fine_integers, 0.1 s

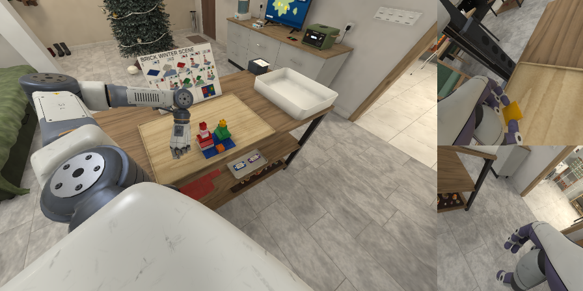R 467 -432 989, 0 0 -100, 99 17 0, 38, tips 15 20 125, 24 73 126, 6 74 125, -10 40 66, -21 39 60. L 286 403 857, 1 0 -100, 83 55 1, 16, tips 17 -25 107, 17 -67 108, 6 -45 63, -10 -42 56, -22 -41 51. Base. Head 40 52. Camera 108 48 1365, 48 40 -78, 64 -77 0
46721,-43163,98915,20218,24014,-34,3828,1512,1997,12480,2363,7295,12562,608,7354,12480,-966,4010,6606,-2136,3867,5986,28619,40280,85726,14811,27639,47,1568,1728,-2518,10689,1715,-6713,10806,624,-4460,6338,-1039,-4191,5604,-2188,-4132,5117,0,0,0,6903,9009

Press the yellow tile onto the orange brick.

46740,-43148,98905,20218,24017,-33,3855,1528,2000,12483,2361,7291,12564,609,7349,12484,-972,4014,6608,-2115,3862,5991,29142,36951,86226,18419,25413,-92,43,1728,-3209,10389,1831,-5922,10495,625,-4462,6329,-1062,-4216,5588,-2145,-4131,5101,14,-5,0,6899,9009
